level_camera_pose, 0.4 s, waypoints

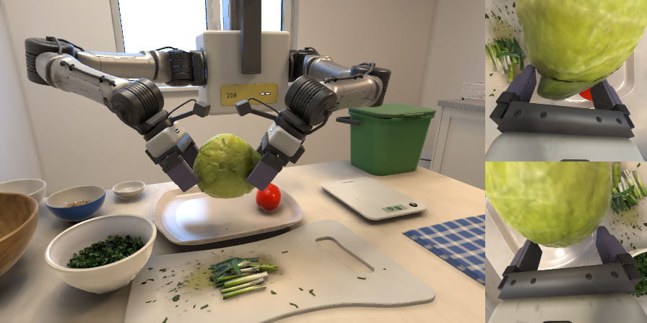R -104 216 586, 56 83 -2, -5 1 -100, 94. L 28 215 583, -57 82 3, 5 0 100, 94. Camera 1214, -1 31 95, 100 2 0
R474554396556583498495501400094 L507554396443582503505500600094

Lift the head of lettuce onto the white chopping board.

R494554381557582505508501400094 L524554384443582495492500600094
